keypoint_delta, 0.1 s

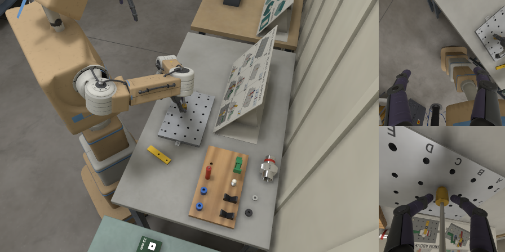R -23 1157 870, 34 94 4, -7 -2 100, 34, tips 0 -26 145, 0 25 146. L -276 810 1162, 0 100 0, 55 0 -84, 126, tips 0 75 146, 0 -74 147. Base. Camera 1207, 0 84 55, 100 0 0

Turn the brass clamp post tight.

R500500500500500496499500504t500498501i500501501 L500500500500500500500500500 B500500500
